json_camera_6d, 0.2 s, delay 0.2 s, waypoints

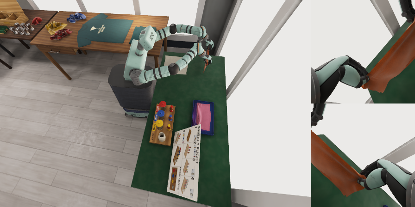R 468 -366 1284, 16 50 85, 95 16 -27, 0, tips 13 38 102, 18 48 105, 4 46 104. L 520 -532 1372, 16 50 85, -95 -16 28, 0, tips 13 -34 102, 17 -46 104, 4 -47 104. Base. Camera 1129, -6 -48 -87
{"right": {"position": [0.468, -0.366, 1.284], "rotation": [0.273, -0.850, 0.450, 0.949, 0.161, -0.272], "gripper": 0.000, "thumb": [0.013, 0.038, 0.102], "index": [0.018, 0.048, 0.105], "middle": [0.004, 0.046, 0.104]}, "left": {"position": [0.520, -0.532, 1.372], "rotation": [-0.274, 0.851, -0.448, -0.948, -0.161, 0.275], "gripper": 0.000, "thumb": [0.013, -0.034, 0.102], "index": [0.017, -0.046, 0.104], "middle": [0.004, -0.047, 0.104]}, "base": [0.000, 0.000, 0.000]}

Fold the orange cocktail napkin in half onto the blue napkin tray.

{"right": {"position": [0.469, -0.367, 1.285], "rotation": [0.273, -0.850, 0.451, 0.950, 0.163, -0.268], "gripper": 0.000, "thumb": [0.014, 0.047, 0.098], "index": [0.017, 0.039, 0.101], "middle": [0.004, 0.043, 0.103]}, "left": {"position": [0.521, -0.533, 1.373], "rotation": [-0.274, 0.849, -0.452, -0.949, -0.164, 0.269], "gripper": 0.000, "thumb": [0.014, -0.043, 0.099], "index": [0.017, -0.039, 0.102], "middle": [0.004, -0.044, 0.103]}, "base": [0.000, -0.004, -0.003]}
